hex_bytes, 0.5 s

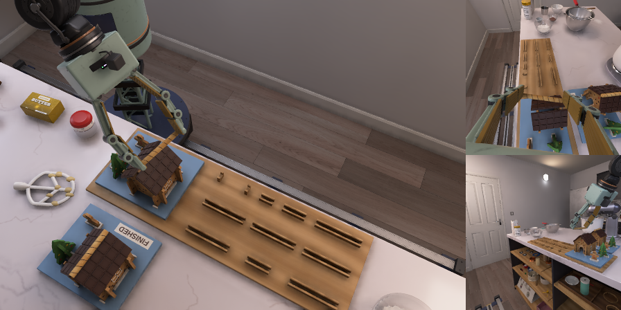R -168 691 485, 47 81 -34, -66 7 -75, 108. Base. Camera 892, 0 84 55, 100 0 0

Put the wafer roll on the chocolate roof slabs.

6A39127E08FE9D558D637800800800
